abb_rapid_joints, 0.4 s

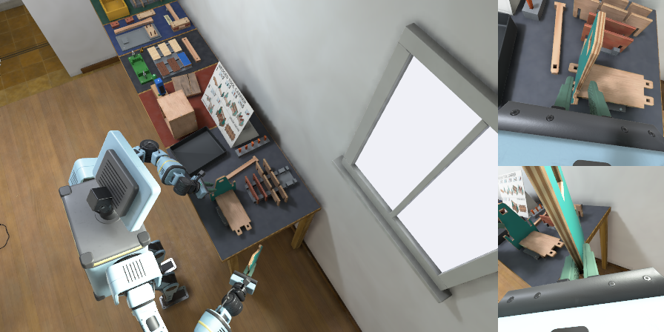R joints -2 73 1 113 -65 19 -50, 480 -370 195, 76 55 -35, 59 -81 0, 9. L joints 70 30 -74 118 -161 92 76, 497 92 149, 68 -1 -73, 0 -100 2, 27. Torso joints 484. Base. Camera 295 -685 1791, 23 43 -87, 88 -48 0
T_ROB_R: MoveAbsJ [-1.6,73.0,1.3,113.0,-65.2,18.7,-50.1], vmax, fine, tool0;
T_ROB_R: g_MoveTo 8.7;
T_ROB_L: MoveAbsJ [69.9,29.5,-73.6,118.2,-160.5,91.8,76.2], vmax, fine, tool0;
T_ROB_L: g_MoveTo 26.7;
Set_torso [483.6];
Set_base [0.0,0.0,0.0];

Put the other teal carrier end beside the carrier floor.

T_ROB_R: MoveAbsJ [0.9,77.7,-10.0,116.9,-70.3,2.0,-42.8], vmax, fine, tool0;
T_ROB_R: g_MoveTo 0.4;
T_ROB_L: MoveAbsJ [70.6,33.0,-72.2,123.2,-157.7,91.9,74.1], vmax, fine, tool0;
Set_base [0.2,0.0,0.0];
